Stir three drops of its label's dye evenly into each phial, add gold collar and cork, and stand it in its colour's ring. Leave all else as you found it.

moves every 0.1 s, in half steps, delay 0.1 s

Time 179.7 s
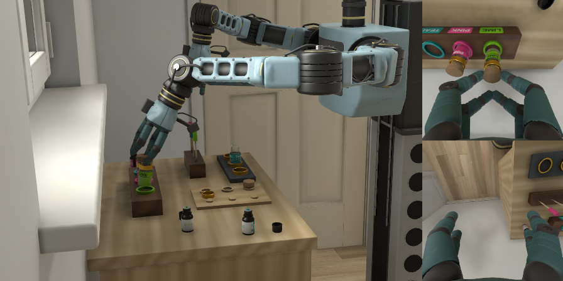C515 R486580708483599499506500400111t519434631i519566631m481566631r481434631e535545771 L456597584448585493514500401022t519518630i519480631m481495626r481505626e555548556

hold
hold
hold
hold
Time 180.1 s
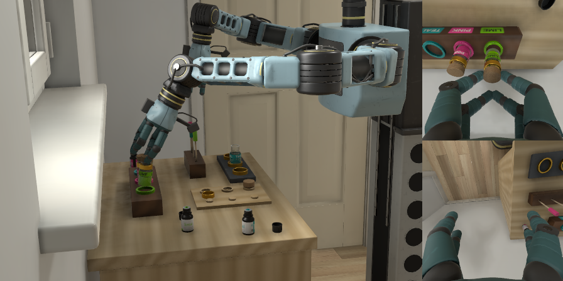C515 R486580708483599499506500400111t519434631i519566631m481566631r481434631e535545771 L456597584448585493514500401022t519518630i519480631m481495626r481505626e555548557

L502508498502500502500
L504516498
L506518497502500504500
L508512499502500502500
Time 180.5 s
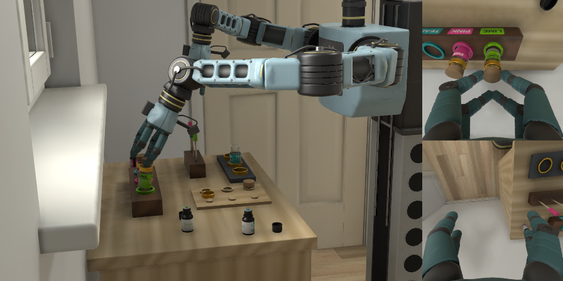C515 R486580708483599499506500400111t519434631i519566631m481566631r481434631e535545771 L456599584447585494514501401022t519518630i519480631m481495626r481505626e555549556

L506506499502500496500
L502504500501500492500
L496502500501500488500e480492520
L492502501503500486500
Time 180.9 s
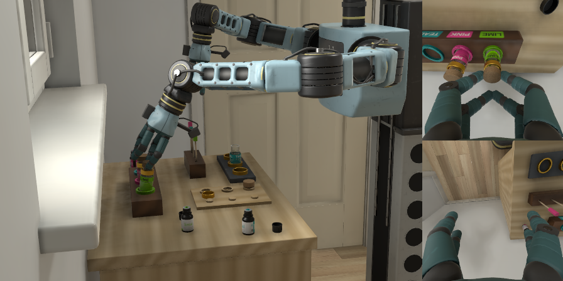C515 R486580708483599499506500400111t519434631i519566631m481566631r481434631e535545771 L457601584450587494514502401022t519518630i519480631m481495626r481505626e555549557

L490502499503500486500
L490502499503500486500
L490504497501500486500t500480492i500534482m500517490r500483490
L490502497501500486500
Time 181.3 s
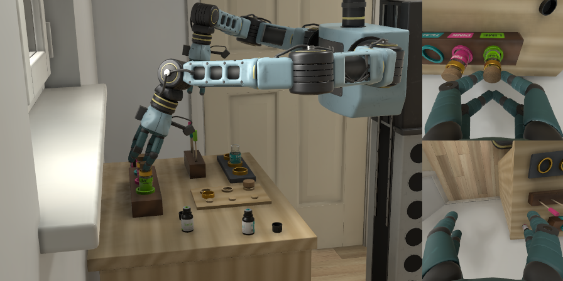C515 R486580708483599499506500400111t519434631i519566631m481566631r481434631e535545771 L455601584457590496514502401022t519518630i519480631m481495626r481505626e551548560

L494502499501500490500
hold
hold
hold
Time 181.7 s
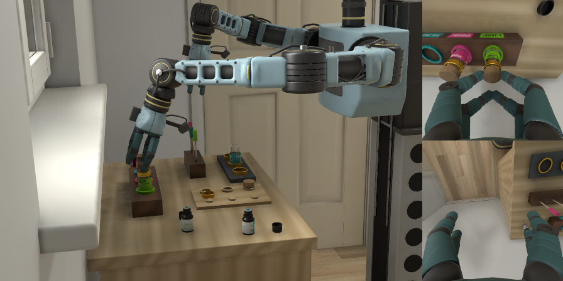C515 R486580708483599499506500400111t519434631i519566631m481566631r481434631e535545771 L454602583463593496515502401022t519518630i519480631m481495626r481505626e548549564

hold
Li500533483m500516490r500484490
hold
hold
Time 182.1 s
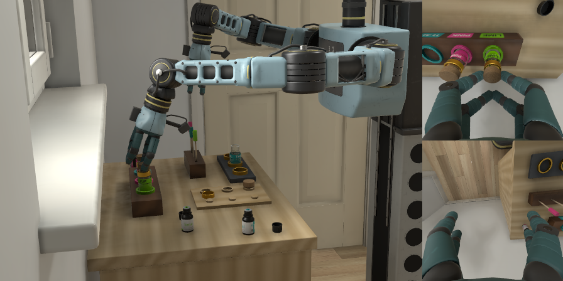C515 R486580708483599499506500400111t519434631i519566631m481566631r481434631e535545771 L454602583462593496515502401022t519518630i519480631m481495626r481505626e548549564

Lt500485495i500526489m500512493r500488493
Lt500495499i500509497m500504498r500496498
Lt500501500i500499500m500499500r500501500
Lt500503500i500497500m500497500r500503500
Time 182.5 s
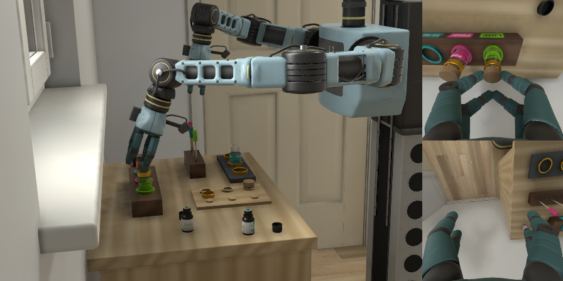C515 R486580708483599499506500400111t519434631i519566631m481566631r481434631e535545771 L454602583462593496515502401024t519519630i519479631m481494627r481506627e548549564

Lt500505500i500495500m500495500r500505500
Lt500507500i500494500m500487502r500513502
Lt500505500m500485503r500514503
Lt500502500i500499500m500487503r500513503
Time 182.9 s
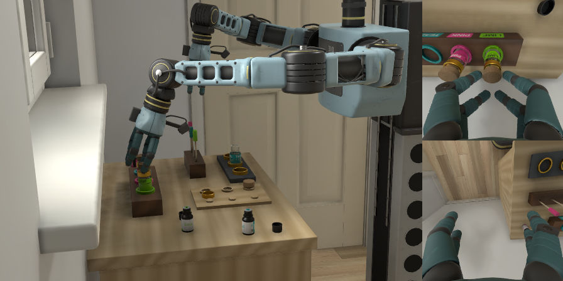C515 R486580708483599499506500400111t519434631i519566631m481566631r481434631e535545771 L453602583462593496515502401035t519525630i519474631m481486628r481514628e548549564

Li500501500m500492502r500509502
Lt500499501m500495502r500505502
Lr500503501
hold
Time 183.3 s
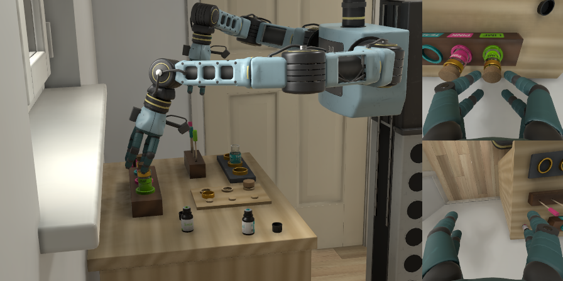C515 R486580708483599499506500400111t519434631i519566631m481566631r481434631e535545771 L453602583462593496515502401036t519526631i519474631m481475631r481525631e548549564

L502494502
L504476502500496500500
L510460503500492498500
L533460507501482494500
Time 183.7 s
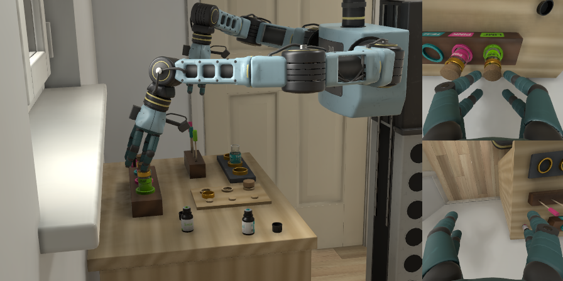C515 R486580708483599499506500400111t519434631i519566631m481566631r481434631e535545771 L454600583462593496516502401036t519525631i519474631m481474631r481525631e548548564

L559474510503468490500
L590498515504450483500e524484476
L610524519506434479500e525492473
L619546520510424477500e522502476
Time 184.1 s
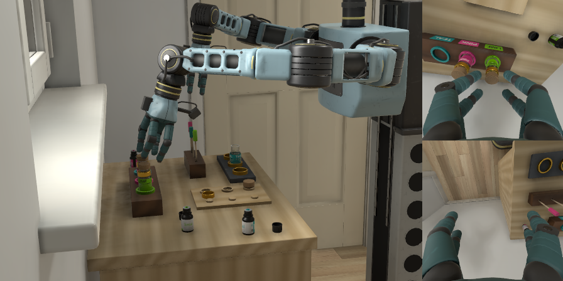C515 R486580708483599499506500400111t519434631i519566631m481566631r481434631e535545771 L467597586472595489541502409036t519525631i519474631m481474631r481525631e552545560

L616562519514420477500e522516476
L606576518516424478500e520524478
L594582515516432480500e522528478
L575572511513448485500
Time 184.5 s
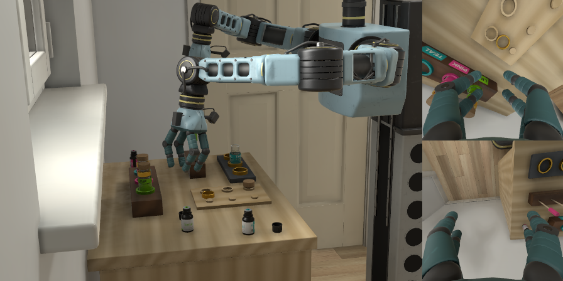C515 R486580708483599499506500400111t519434631i519566631m481566631r481434631e535545771 L485609589488599488576501435036t519525631i519474631m481474631r481525631e556548555

L555556509509466489500
L533534505
hold
hold
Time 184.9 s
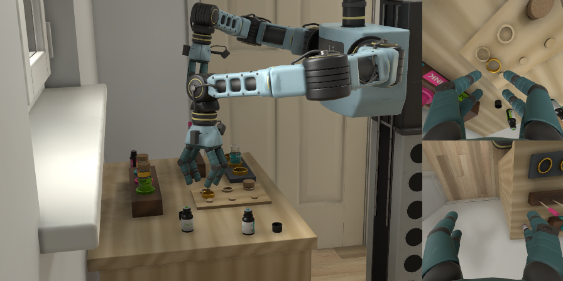C515 R486580708483599499506500400111t519434631i519566631m481566631r481434631e535545771 L492616590494599491585500447036t519525631i519474631m481474631r481525631e558550553

hold
hold
L502520500500498500500
L502540500500496500500
